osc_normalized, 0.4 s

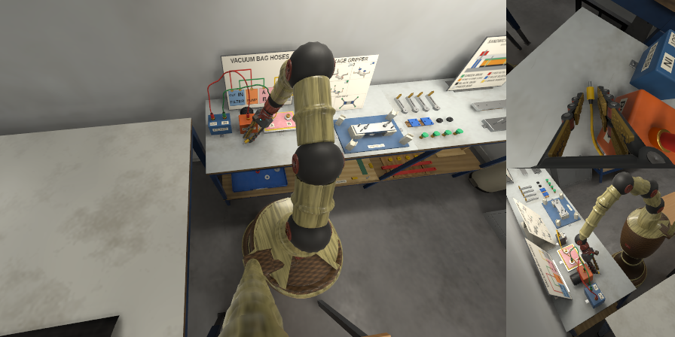R 608 28 35, -7 54 -84, 90 40 18, 30. Camera 39 173 865, 40 -12 -91, -28 -96 0

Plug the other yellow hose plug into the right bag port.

[-0.012, 0.027, -0.040, 0.000, 0.000, 0.000, 0.55]
